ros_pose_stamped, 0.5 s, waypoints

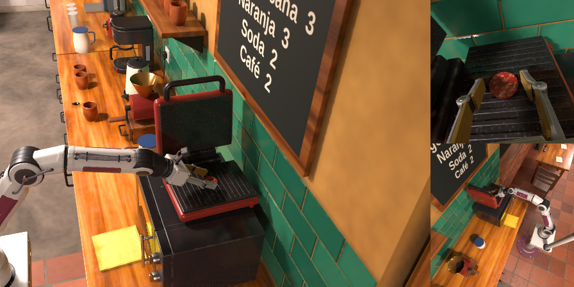R 801 -49 350, 84 11 -53, 14 -99 1, 66. Camera 375 -1159 1395, 30 74 -60, 94 -32 7
pose: {position: {x: 0.8012, y: -0.0494, z: 0.3498}, orientation: {x: -0.873, y: -0.061, z: -0.483, w: 0.030}}
gripper: {position: 0.0663}

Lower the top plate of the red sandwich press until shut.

pose: {position: {x: 0.7051, y: -0.0091, z: 0.5022}, orientation: {x: -0.846, y: -0.113, z: -0.520, w: 0.043}}
gripper: {position: 0.0493}
